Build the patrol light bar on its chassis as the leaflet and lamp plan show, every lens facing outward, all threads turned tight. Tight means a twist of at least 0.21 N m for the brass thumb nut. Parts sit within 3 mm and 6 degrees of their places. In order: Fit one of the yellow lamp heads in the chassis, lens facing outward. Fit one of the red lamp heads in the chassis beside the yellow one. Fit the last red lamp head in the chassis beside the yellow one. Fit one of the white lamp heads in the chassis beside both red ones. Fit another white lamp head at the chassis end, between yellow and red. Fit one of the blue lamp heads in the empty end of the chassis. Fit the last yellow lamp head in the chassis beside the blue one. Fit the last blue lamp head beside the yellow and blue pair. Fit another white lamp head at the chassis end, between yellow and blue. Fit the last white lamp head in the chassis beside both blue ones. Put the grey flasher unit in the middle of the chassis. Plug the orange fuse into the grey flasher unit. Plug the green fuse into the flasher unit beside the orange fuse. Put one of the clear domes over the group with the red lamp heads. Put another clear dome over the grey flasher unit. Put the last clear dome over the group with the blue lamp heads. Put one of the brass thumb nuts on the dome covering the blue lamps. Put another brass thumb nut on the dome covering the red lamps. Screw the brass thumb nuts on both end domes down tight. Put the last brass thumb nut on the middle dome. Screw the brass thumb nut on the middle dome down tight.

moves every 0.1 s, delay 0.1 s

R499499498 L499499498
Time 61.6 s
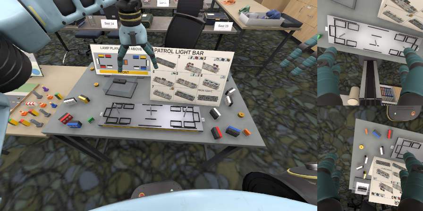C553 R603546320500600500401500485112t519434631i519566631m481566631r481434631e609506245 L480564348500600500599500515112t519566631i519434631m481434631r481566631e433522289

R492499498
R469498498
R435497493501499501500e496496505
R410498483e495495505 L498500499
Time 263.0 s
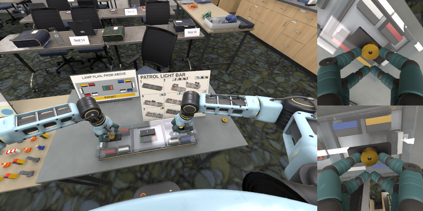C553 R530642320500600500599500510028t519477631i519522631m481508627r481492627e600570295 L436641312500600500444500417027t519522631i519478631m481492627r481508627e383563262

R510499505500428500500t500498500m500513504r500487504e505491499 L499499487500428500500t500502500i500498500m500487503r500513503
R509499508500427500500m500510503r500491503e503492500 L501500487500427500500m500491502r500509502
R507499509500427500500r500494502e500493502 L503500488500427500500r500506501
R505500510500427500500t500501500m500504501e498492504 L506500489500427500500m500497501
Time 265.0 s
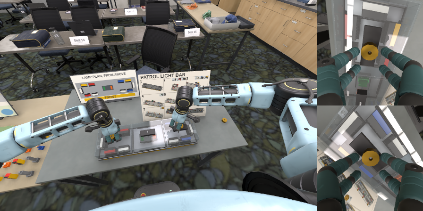C553 R525642326500600500457500410035t519474631i519526631m481526631r481474631e593561302 L444641311500600499459500591036t519526631i519474631m481474631r481526631e387575262

R501499487501427500500 L490500505500427500500
R503500488500427500500 L489500503500427500500
R506499489500427500500 L489500502500427500500e498504494
R508500490500427500500 L489500499500427500500e497503493
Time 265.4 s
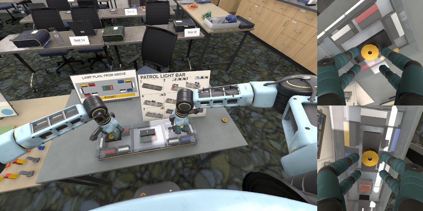C553 R525641323500600500539500408035t519474631i519526631m481526631r481474631e593558302 L441641314500600500405500530036t519526631i519474631m481474631r481526631e387577261

R508499492500439500500 L491499498500439500500
R505500495500461500500 L494499498500462500500
L497500498500482500500
hold
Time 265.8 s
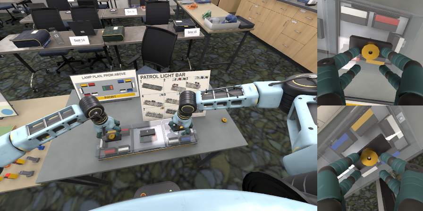C553 R527641320500600500589500455035t519474631i519526631m481526631r481474631e595556301 L438641314500600500408500461036t519526631i519474631m481474631r481526631e386578259

hold
hold
Rt500506500i500494500m500494500r500506500 Lt500494500i500505500m500506500r500495500
R500499499500505500500t500512500i500488500m500488500r500512500 L501499499500505500500t500488500i500512500m500512500r500489500
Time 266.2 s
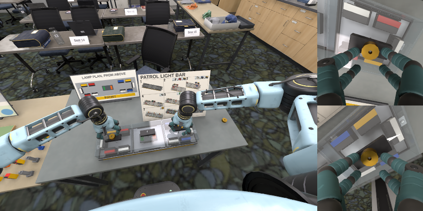C553 R527642320500600500592500460035t519474631i519526631m481526631r481475631e595556301 L438641314500600500410500456036t519526631i519474631m481474631r481525631e386578258

R497499501500524500500t500512500i500488500m500488500r500512500 L504499500500524500500t500488500m500512500r500489500
R495499504500546500500t500501499i500498499m500498499r500502499e495503503 L508499501500546500500t500498499i500502499m500502499r500499499
R494500506500562500500t500505497i500491496m500494497r500505497e493504504 L511499500501562500500t500495497i500510496m500506497r500494497
R494500508500570500500t500511494i500483492m500488493r500512493e493505504 L512500499501570500500t500490495i500519492m500513493r500488494
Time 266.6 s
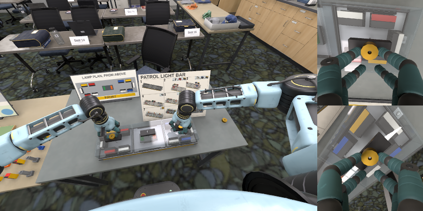C553 R526641321500600500575500434025t518479632i519520632m481516631r481484631e595557302 L439641314500600500401500485025t519520632i519478632m481484631r481517630e386578259

R495499509500572500500t500513495i500481492m500485493r500515493e494506503 L512499496501573500500t500488495i500520492m500516493r500485494
R497499510500573500500t500514495i500479491m500486494r500514494e495507502 L511499494500573500500t500486495i500522492m500514494r500486495
R500499510500573500500m500492497r500508497e499505500 L509499492500573501500m500508497r500492497
R502499511501573500500 L508499490500573501500
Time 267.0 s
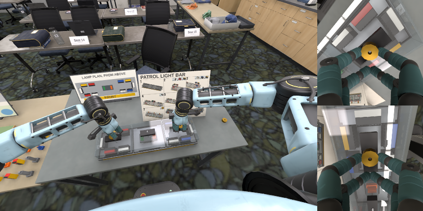C553 R525641324500600499502499400022t518481630i519519631m481506626r481494626e593559302 L443641313500600500422500563022t519518630i519480631m481495626r481507626e387576261

R505499510501573500500 L505499489500574500500i500522491
R507499509500574500500 L503499488500574500500
R509499508500574500500 L500499487500573500500
R510499506500574499500e506502496 L498499488500573500500
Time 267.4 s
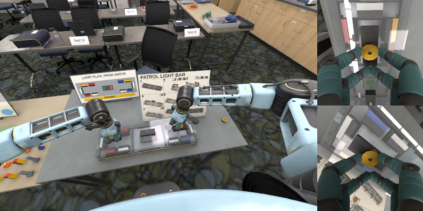C553 R526642328500600500427500432022t518481630i519519631m481506627r481494626e593561302 L445641310500600500496500600022t519518630i519480631m481495626r481507626e386574262

R511499504500573499500 L496499488500573500500
R512499501500573499500 L493499490500573500500
R512499499500573500500 L491499491500573500500e493488495
R512499497500573500500 L490499493500573500500e493487495
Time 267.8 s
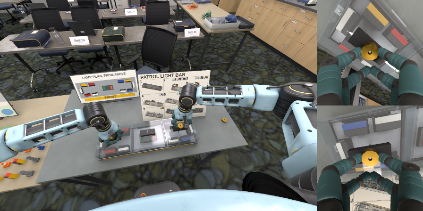C553 R530642329500600500400500510022t518481630i519519631m481506627r481494626e596562300 L443641306500600500571500570022t519518630i519480631m481495626r481507626e384571261

R511499495500573500500 L489499496500573500500e494488496
R510499492500573499500 L488499498500574500500e494488496
R508499491500573499500 L488499501500574500500e495491496
R507499489500574500500 L488499503500573500500e496492497
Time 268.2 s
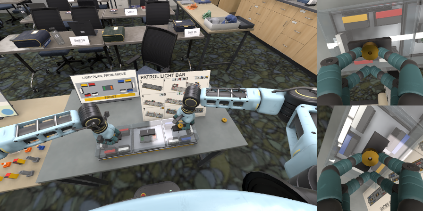C553 R533642327500600500441500581022t518481630i519519631m481506627r481494626e599564298 L440642305500600500600500493022t519519630i519481631m481495626r481507626e382567259

R504499489500574500500 L490499506501573500500e498493499
R502499488500574500500 L491499507501573500500
R500499488500573500500 L493499509500573500500
R497499489500573500500e501505498 L495499510500573500500
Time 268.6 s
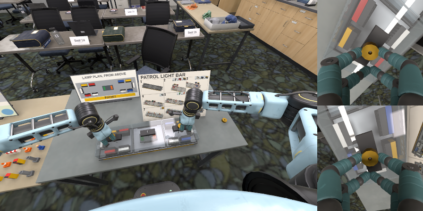C553 R534642324500600500521500598022t518481630i519519631m481506627r481494626e602566295 L437642307500600500561500421022t519519631i519481631m481495626r481507626e381565259

R495499490500573500500e499505500 L498499511500573500500
R493499491500573500500e497506501 L500499512501573500500
R492499493500574500500e496508501 L503499511501574500500
R491499494500570500500e494509502 L504499510501570500500
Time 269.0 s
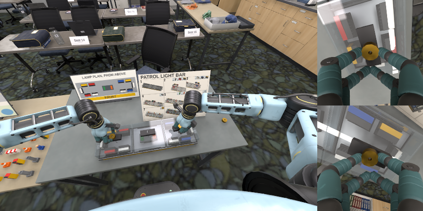C553 R532642321500600500587500550022t518481630i519519631m481506627r481494626e601568295 L436642310500600500482500402022t519519631i519481631m481495626r481507626e382564260

R494499496500550500500 L504499507500550500500
R497499497500528500500 L503499503500527500500
hold
hold
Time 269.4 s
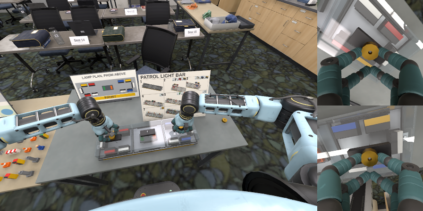C553 R529642320500600500600500498022t518480630i519518631m481506627r481494626e600570295 L437642312500600500434500425022t519519631i519481631m481495626r481507626e383563263

hold
R501499498
R501499499
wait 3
R501499498t500508497i500487495m500496498r500504498 Lt500491497i501513495m500504498r500496498
R502499498500495500500t500501500i500498500m500499500r500501500 L500499499500496500500t500499500i500502500m500501500r500499500
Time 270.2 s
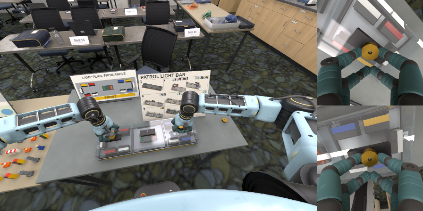C553 R529642320500600500600500496022t518480630i519519631m481506627r481494626e600570295 L437642313500600500433500426022t519519631i519481631m481495626r481507626e383563263

R505499498500476501500t500498500i500502500m500502500r500498500 L498499496500477500500t500502500i500498500m500498500r500502500
R508499499500454501500t500497500i500504500m500504500r500496500 L497499493500454500500t500504500i500496500m500496500r500504500
R510499501500437500500t500494500i500507500m500511501r500489501 L497499490500437500500t500506499i500493499m500489501r500510501
R510500504500430500500t500494500i500507500m500514503r500487503e504490500 L498499488500430500500t500506500i500493500m500486503r500513503
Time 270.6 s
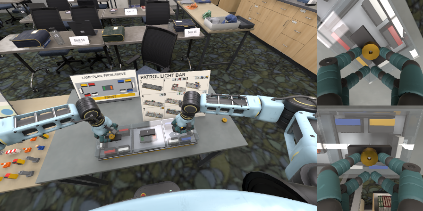C553 R531642320500600500596500527028t518477631i519522631m481509627r481491627e601569294 L436641311500600500459500409029t519523631i519478631m481492627r481510627e383563262

R509500507500427500500i500504500m500513503r500487503e502490502 L500500487500428500500t500505500i500497500m500486503r500513503
R508500509500427500500t500501500i500501500m500510503r500490503e502490502 L502500488500427500500t500500501m500490503r500509503
R505499510500427500500t500502500e500492503 L504500488500427500500m500494502r500506502
R503499510500427500500m500504501r500496501e498493504 L506499490500427500500m500496501
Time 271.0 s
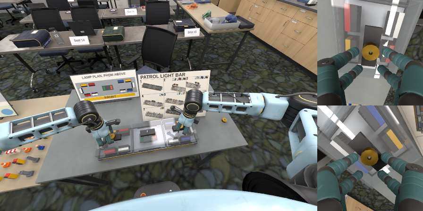C553 R533642323500600500545500589037t518473631i519526631m481523630r481477630e602566295 L436641308500600500539500408038t519527631i519473631m481477630r481523630e381564259

R501499510500427500500e495494506 L509499491500427500500
R498499510500426500500e495495506 L510499493500426500500r500502500
R496500510500427500500e492495508 L511500495500426500500r500501500
R494499509500427501500e491496508 L512500497500427500500
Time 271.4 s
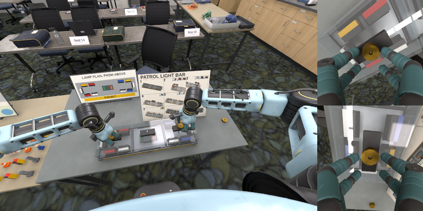C553 R534642326500600500463500593036t518474631i519526631m481526631r481475631e601564296 L438641305500600500595500468036t519526631i519474631m481475631r481525631e381567258

R492500507500427500500e490496509 L512500500500427500500
R490499505500426500500e489497509 L511499502500427500500
R490499503501426500500e489495509 L510499505500426500500
R489499501500427500500 L509499506500426500500
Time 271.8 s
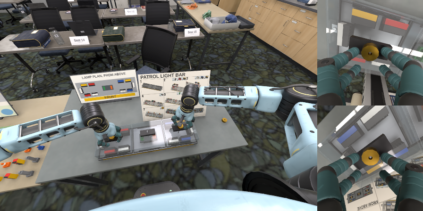C553 R531642329500600500406500534036t518474631i519526631m481526631r481474631e597563299 L442641306500600500587500549036t519526631i519474631m481474631r481526631e383570259

R489499498500427500500 L507500508500427500500
R489500496500427500500 L505500509500427500500
R490500493500427501500 L503500510500427500500e506507505
R491499492500427501500 L501499511501427500500
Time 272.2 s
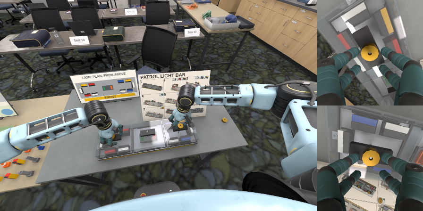C553 R527642329500600500412500453036t518474631i519526631m481526631r481474631e594562301 L444641309500600500521500598036t519526631i519474631m481474631r481526631e385573261

R493499490500427500500e494493505 L498499510500427500500
R495499489501427500500e496492504 L496499510500427500500
R498499488500427500500 L493500508500427500500
R500499487500427500500 L491500506500426500500
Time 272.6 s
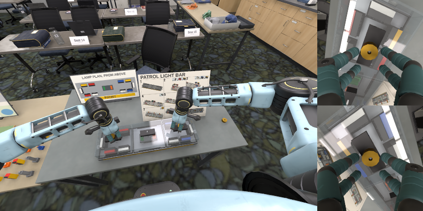C553 R525642326500600500476500403036t518474631i519526631m481526631r481474631e593560302 L444641312500600500441501581036t519526631i519474631m481474631r481526631e387575262

R502500487500427500500 L490500504500426500500
R504500488500427500500e503494499 L489499503500427500500
R507499490500427500500e505492498 L489500500500427501500
R509499491500430500500e506492497 L489500498500431501500
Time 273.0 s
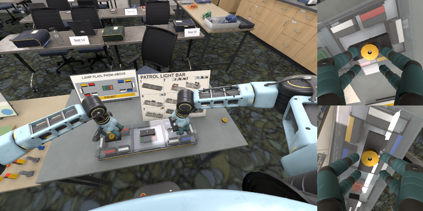C553 R525642322500600500557500418036t518474631i519526631m481526631r481474631e594558302 L440641314500600500400500509036t519526631i519474631m481474631r481526631e387578260

R507499494500450500500e504494498 L492500497500450500500
R504500496500472500500
hold
L500499500500497500500
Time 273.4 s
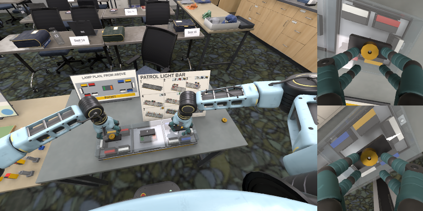C553 R527642320500600500591500459036t518474631i519526631m481526631r481474631e595556301 L438642314500600500410500457036t519526631i519474631m481474631r481526631e386579258

hold
hold
R500499499
Rt500511500i500488500m500489500r500511500 Lt500487500i500511500m500511500r500488500
R500499499500501500500m500488500
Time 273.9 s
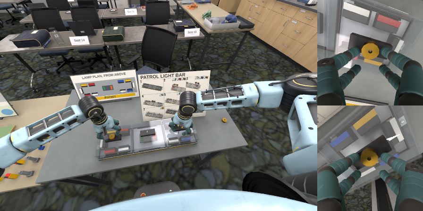C553 R528642320500600500592500460036t518474631i519526631m481526631r481474631e595556301 L438641314500600500410500456036t519526631i519474631m481474631r481526631e386579258

R498499500500513500500i500488500m500488500r500511500 L502500499501513500500t500491499i500512500m500512500r500488500
R496500502500535500500t500502499i500496498m500498499r500501499 L506500500501535500500t500496498i500504499m500502499r500498499
R494500505500555500500t500507496i500487494m500493496r500507496 L510500500501556501500t499491496i500513495m500507497r500493496
R494500507500567500500t500513494i500480491m500487493r500513493 L512500499500567501500t499486494i500521491m500513493r500487493e503494511
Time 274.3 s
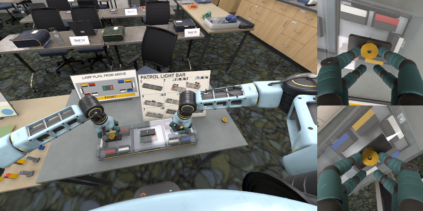C553 R527642321500600500585500447026t518479632i519521632m481514631r481485631e595557302 L438641314500600500405500469025t519520632i519478632m481486631r481514631e386579258

R494500508500571500500t500513495i500480491m500487493r500514493e494506503 L512500496500572501500t500485494i500522491m500514493r500486493e503493511
R496499509501573500500t500514495i500478491m500489495r500511495e495505503 L511500494500573500500t500483494i500523491m500512495r500488495e502492509
R498499510501573500500m500493497r500507497e498504501 L510499491500573500500m500508497r500492497
R501499511501574500500e499505500 L508499489500573500500m500507497
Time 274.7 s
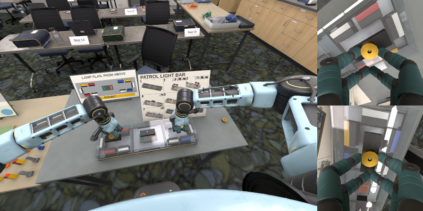C553 R525642323500600500523499403022t518481630i519519631m481506626r481494626e593559302 L442641314500600500411500546023t518518631i519479631m481494626r481506626e387576261

R503499511500574500500e500506499 L505499488500573500500
R505499510500573500500e502505498 L503500487500573500500
R507499509500573500500e503505497 L500500487500573500500
R509499507501573499500e505504496 L497500487500573501500
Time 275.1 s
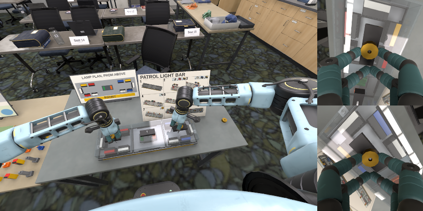C553 R525642327500600499442499418022t518481630i519520631m481506626r481494626e593561302 L445641311500600501475500597023t518518631i519479631m481494627r481506627e386574262

R511499505501573499500e506505495 L495500488500573501500
R512499503500573499500e508504494 L492500489500573500500
R512499501500573500500e509504493 L490499491500573500500
R512499499500574500500e510503492 L488499493500573500500
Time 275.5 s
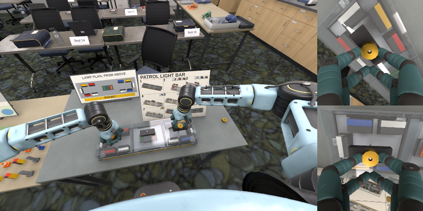C553 R528642329500600500401500489022t518481630i519520631m481506626r481494626e595562301 L444641307500600500555500583023t518518631i519479631m481494627r481506627e384571262

R511499496500574499500e510503492 L487500495500573500500t501484494i499523490
R511499494500573499500e509504492 L486500498500573501500i499523490
R509500492500573499500e509504492 L486500501500573500500i499523490
R507499491500573500500e509504492 L487499504500573500500i499523491
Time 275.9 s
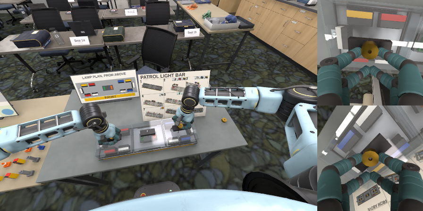C553 R532642328500600500426500567022t518481630i519520631m481506626r481494626e598564299 L441642305500600500599500514023t518519631i519480631m481494627r481506627e382568260

R505499489500573500500e509504492 L488499506501573500500i499523491
R503500489500573500500e507506493 L490499508501573500500i499523491
R501500488499573500500e504506495 L492500510501573500500i498523491
R499500488499574500500e502507496 L494499512500573500500i498523491
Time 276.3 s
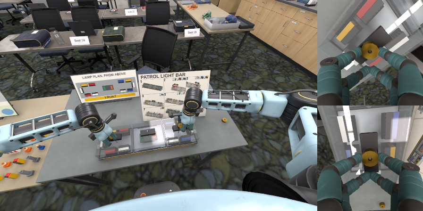C553 R534642325500600500500500600022t518481630i519520631m481506626r481494626e601565296 L437642306500600499576499435023t519519631i519480631m481494627r481506627e381565259

R497499489500574500500e500506498 L497499513501573500500i498523491
R495499490500574500500 L500499513501573500500i498522491
R493500492500573500500 L503499512501573500500i498522491
R491500494500573500500 L505499512501573500500i498522491
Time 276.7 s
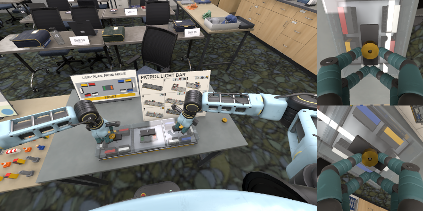C553 R532642322500600500575500566022t518481630i519519631m481506626r481494626e602567295 L435642309500600500503500400023t519519631i519480631m481494627r481506627e382563260

R492500495500561501500 L506499509501561501500i498523491
R496499496500538501500 L505499505500538500500i498522491
R498499497500518501500 L503499502500518500500i498522491
Li498522491
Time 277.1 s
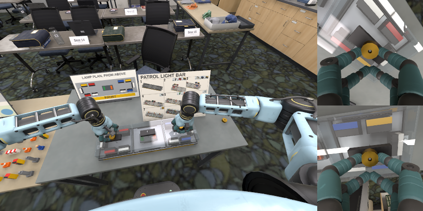C553 R529642320500600500600500502022t518481630i519519631m481506626r481494626e600571294 L436642312500600500437500422023t519519631i519480631m481494627r481506627e383563262

L502499499i498522491
Li498523491
R501499499500500500500 Li498523491
Li498523491
Li498523490
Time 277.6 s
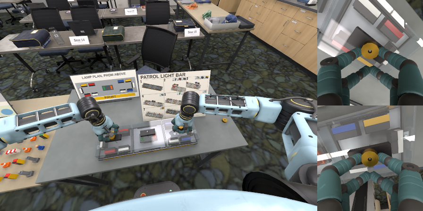C553 R529642320500600500600500496022t518481630i519519631m481506626r481494626e600571294 L436642313500600500433500426023t519519631i519480631m481494627r481506627e383563263

Li498523490
Rt500511497i499481492m500495498r500506498 Lt500486495i498520492m500506497r500494497
R501499498t500505499i500492497m500498499r500502499 L501499499500499500500t500494499i499508498m500503499r500497499
R501499497500497500500t500499500i500501500m500501500r500499500 L501499498500497500500t500501500i500499500m500499500r500501500
R504500498500480500500t500498500i500503500m500503500r500497500 L500500496500480500500t500503500i500497500m500497500r500503500
R507500499500459500500t500496500i500505500m500504500r500495500 L498500493500458500500t500504499i500495500m500495500r500505500
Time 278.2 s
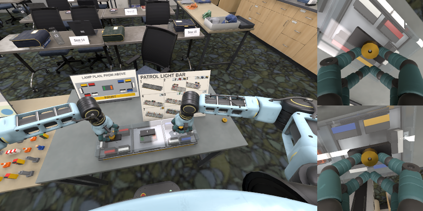C553 R529642320500600500600500498025t518479631i519521631m481507627r481493626e600571294 L436642313500600500435500424026t519521632i519478631m481492627r481507627e383563263

R510500501500442500500t500494500i500506500m500512502r500488502 L497500490500440500500t500507499i500492500m500488502r500513502
R510499503500433500500t500494500i500504500m500514504r500487504e505489500 L497499488500431501500i500496500m500486503r500515503
R510499506500430500500t500498500m500513503r500488503 L499499487500428501500t500502500i500499500m500488503r500513503
R508499508500429500500t500501500m500509502r500492502 L502499488500427500500m500492502r500509502
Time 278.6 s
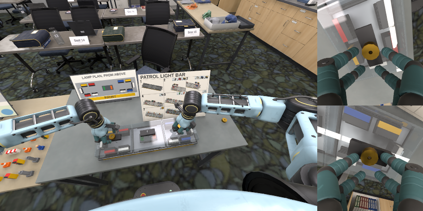C553 R532642321500600500581500559037t518473631i519526631m481518629r481482629e601569294 L435642310500600500494500400039t519528631i519473631m481481629r481519629e382564261

R506500509500428500500r500495501 L504500488500427500500m500495501
R504500510500428500500m500503501r500497501 L506500489500427500500
R502500510500428500500m500502501r500498501e496493505 L508500491500427500500e500505499
R499499510500428501500e494493507 L510499493501426500500e502505501
